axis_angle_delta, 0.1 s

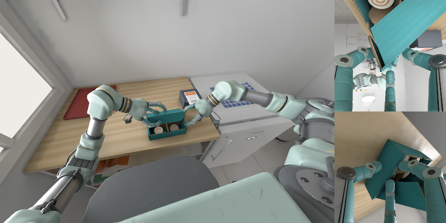R 420 -218 922, 4 65 -76, 4 76 65, 37, tips 0 -26 147, 23 13 147, -23 13 147. L 433 -76 999, 1 -79 -61, 88 29 -36, 50, tips 0 32 146, 29 -17 147, -28 -16 147. Base. Head -15 48. Camera 99 -22 1398, 64 -17 -75, -26 -97 0

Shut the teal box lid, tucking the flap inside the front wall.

right position: 0.0 0.0 -0.3; rotation: -0.84 0.53 0.08 0.4; gripper: 3.7; thumb: 0.0 0.0 0.0; index: 0.1 -0.4 0.0; middle: -0.2 -0.2 0.1
left position: -0.5 -0.2 -1.6; rotation: 0.40 -0.76 -0.52 8.7; thumb: 0.0 0.1 0.0; index: 0.2 0.6 0.0; middle: 0.0 0.0 0.0
base: 0.0 0.0 0.0
